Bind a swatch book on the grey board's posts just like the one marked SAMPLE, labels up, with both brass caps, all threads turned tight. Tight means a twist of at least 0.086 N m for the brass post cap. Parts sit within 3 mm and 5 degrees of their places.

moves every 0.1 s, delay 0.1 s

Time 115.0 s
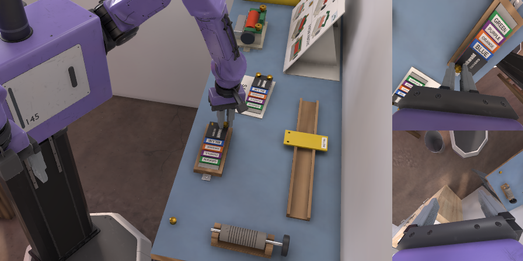C545 R425659368500600500568500574094e345626354 L523743494500600501401500488017e495612474

L500499500499568500500
L499499500500568500500
L499500500500568500500
L500500500500569500500
L500500500500569500500
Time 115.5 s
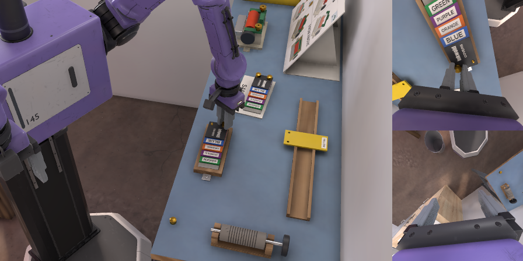C545 R425659368500600500568500574094e345626354 L523743494500600500439500580017e497609484

L500500500500568500500
L500500500500568500500
L500500500500568500500
L500500500500568500500
L499499500500568500500
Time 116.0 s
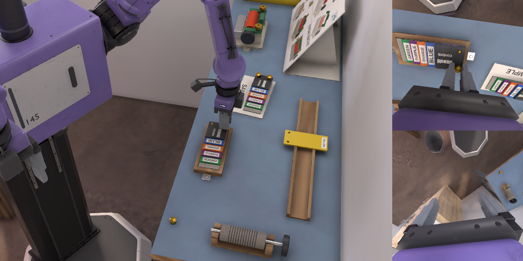C545 R425659368500600500568500574094e345626354 L523743494500600500538500592017e499608492

L499499500500568500500
L500499500500568500500
L500500500500568500500
L500500500500568500500
L500500500500568500500
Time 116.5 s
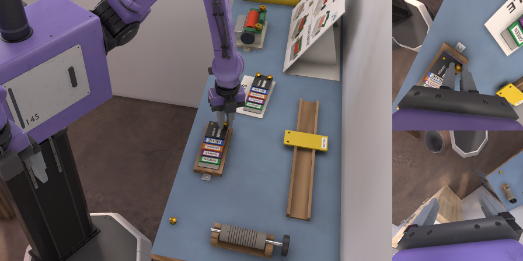C545 R425659368500600500568500574094e345626354 L523743494500600500599500513017e500608500

L500499500500568500500
L500499500500568500500e501502520
L500499501500568500500
L500500501500568500500
L500500500500568500500
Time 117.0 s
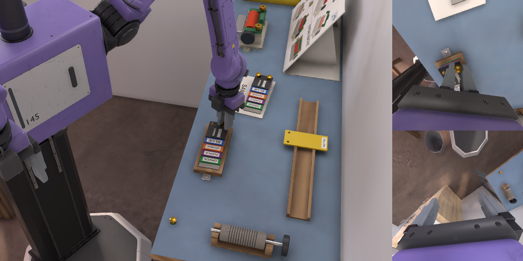C545 R425659368500600500568500574094e345626354 L523743494500600500562500421017e501608508

L500500500500568500500e502507530
L500500500500568500500
L501499500500568500500
L501499500500568500500
L501500500500568500500
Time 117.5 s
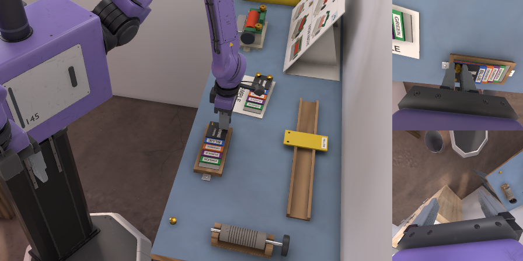C545 R425659368500600500568500574094e345626354 L523743494500600500463500407017e501612522

L500500500499564500510
L500500499499545500507
L500500499499523500500
hold
hold
